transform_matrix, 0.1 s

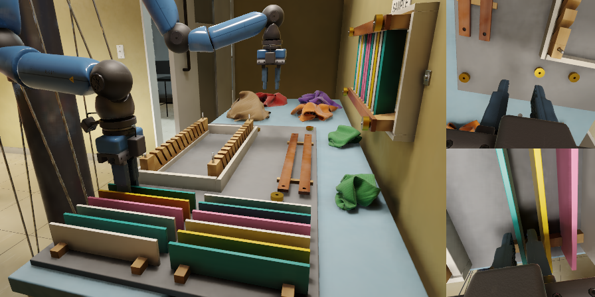R 307 -246 53, 0 0 -100, 0 -100 0, 18. L 527 339 194, 0 0 -100, -100 0 0, 32. Base. Camera 667 -728 328, -28 90 -32, 96 28 -3
right matrix: 1.000 0.002 0.003 0.307 0.002 -1.000 -0.001 -0.246 0.003 0.001 -1.000 0.053; gripper: 0.018
left matrix: 0.000 -1.000 -0.001 0.527 -1.000 0.000 0.000 0.339 0.000 0.001 -1.000 0.194; gripper: 0.032
base: 0.000 0.000 0.000

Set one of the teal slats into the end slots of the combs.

right matrix: 1.000 0.002 0.003 0.307 0.002 -1.000 -0.001 -0.246 0.003 0.001 -1.000 0.052; gripper: 0.000
left matrix: 0.000 -1.000 -0.001 0.527 -1.000 0.000 0.001 0.338 -0.001 0.001 -1.000 0.193
